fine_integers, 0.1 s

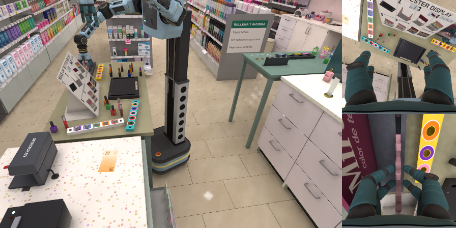R 507 -313 974, 0 0 -100, -93 37 0, 15, tips 19 -15 131, 19 16 131, -19 16 131, -19 -16 131. L 502 87 1382, 0 0 -100, 0 -100 0, 112, tips 19 66 131, 19 -66 131, -19 -66 131, -19 66 131. Base. Camera 737 1251 1610, -44 -69 -58, -85 52 3
50710,-31345,97375,17648,-25951,-26,1509,1858,-1516,13116,1857,1613,13106,-1857,1613,13107,-1857,-1621,13104,50224,8715,138198,-31401,0,25,11170,1857,6610,13105,1857,-6606,13105,-1857,-6607,13105,-1857,6614,13102,0,0,0

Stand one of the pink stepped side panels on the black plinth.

50753,-31369,97180,17655,-25959,-4,714,1858,-1016,13116,1857,1113,13106,-1857,1113,13107,-1857,-1121,13104,50244,8733,138204,-31410,2,11,11170,1857,6610,13105,1857,-6606,13105,-1857,-6607,13105,-1857,6614,13102,4,6,0
